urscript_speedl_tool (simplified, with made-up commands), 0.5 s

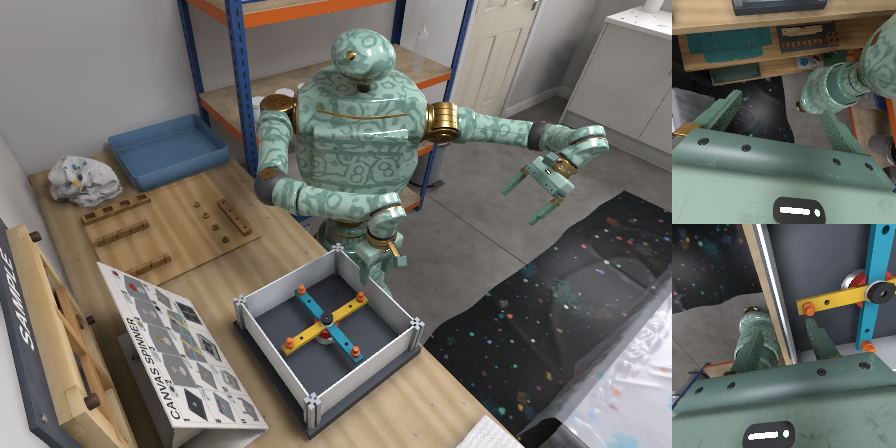R 131 776 649, 0 100 0, -79 0 -62, 60. L 507 660 799, -54 83 -14, -26 -1 96, 110. Base. Camera 934, 3 68 73, 100 -4 0

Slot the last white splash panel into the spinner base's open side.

right: speedl(in_tool([-0.121, -0.012, -0.116, 0.00, 0.00, 0.00]), a=5)
right: rq_move(117)
left: speedl(in_tool([0.000, 0.000, 0.000, 0.00, 0.00, 0.00]), a=5)
left: rq_move(0)
set_base([0.000, 0.000, 0.000])
